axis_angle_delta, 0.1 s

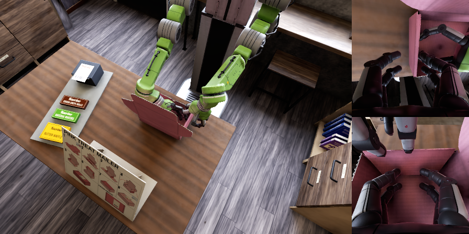R 534 40 30, 0 75 -66, 100 0 0, 39, tips 19 -27 146, 18 28 146, -18 28 147, -18 -28 146. L 516 96 96, 1 -21 -98, -1 -98 21, 39, tips 18 27 147, 18 -28 147, -18 -28 147, -18 34 148. Base. Camera 912 187 880, -42 -19 -89, -47 88 3

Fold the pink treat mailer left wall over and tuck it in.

right position: -0.1 0.1 -0.7; rotation: -0.64 0.60 -0.48 0.4; gripper: 3.7; thumb: 0.1 0.2 0.0; index: 0.0 0.0 0.0; middle: 0.0 0.2 0.1; ring: 0.0 0.1 0.0
left position: 0.2 0.7 0.0; rotation: 0.28 0.96 0.00 0.3; gripper: 3.9; thumb: 0.0 0.0 0.0; index: 0.0 0.0 0.0; middle: 0.0 0.0 0.0; ring: 0.0 -0.6 -0.1
base: 0.0 0.0 0.0
